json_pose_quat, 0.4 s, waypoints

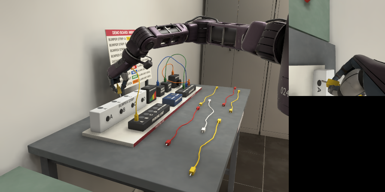R 507 -375 196, -3 -45 -89, 98 17 -12, 2, tips 13 29 104, 14 49 105, 6 38 53, -8 35 47, -18 35 42. Base. Camera 470 471 396, -6 -96 -26, -100 7 -1
{"arm": {"position": [0.507, -0.375, 0.196], "rotation": [0.134, 0.617, 0.752, -0.189], "gripper": 0.002, "thumb": [0.013, 0.029, 0.104], "index": [0.014, 0.049, 0.105], "middle": [0.006, 0.038, 0.053], "ring": [-0.008, 0.035, 0.047], "little": [-0.018, 0.035, 0.042]}, "base": [0.000, 0.000, 0.000]}

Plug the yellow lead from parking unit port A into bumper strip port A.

{"arm": {"position": [0.559, -0.429, 0.193], "rotation": [0.247, 0.633, 0.683, -0.268], "gripper": 0.000, "thumb": [0.015, 0.040, 0.100], "index": [0.015, 0.039, 0.102], "middle": [0.006, 0.037, 0.054]}}
